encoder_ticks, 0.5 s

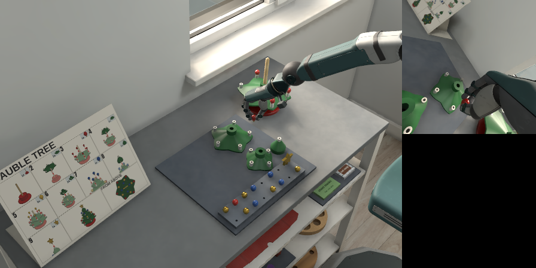R joints -18 20 108 16 -3, 595 190 121, 1 -3 -100, 94 35 0, 8, tips 15 35 124, 24 58 126, 6 59 125. Torso joints 585. Camera -146 1190 1195, 52 -52 -68, -71 -71 0
1841,2273,3271,2228,2014,8,15,35,124,24,58,126,6,59,125,585

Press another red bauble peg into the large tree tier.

1950,2376,3090,2306,2010,0,18,54,117,22,47,122,6,51,121,585
